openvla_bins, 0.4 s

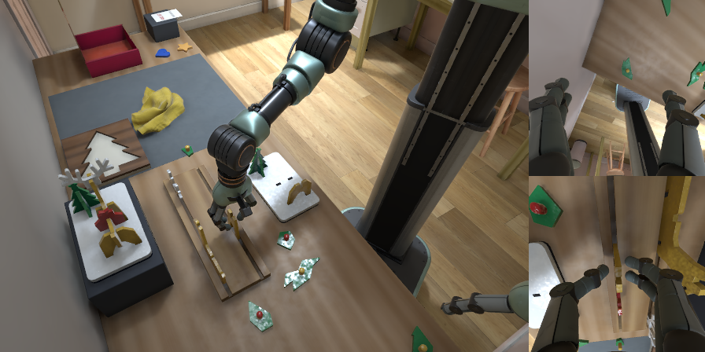R -75 103 826, -6 67 74, -87 33 -37, 22, tips 0 -20 145, 12 19 147, -12 19 146. L 337 228 483, 0 64 77, -81 -45 37, 126, tips 0 75 145, 12 -74 147, -12 -74 147. Base. Camera 762, 0 -64 -76

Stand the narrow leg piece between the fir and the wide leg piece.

128 128 128 128 128 128 28 128 131 128 128 124 128 128 125 128 128 128 128 128 128 128 255 128 128 128 128 128 128 128 128 128 128 128 128
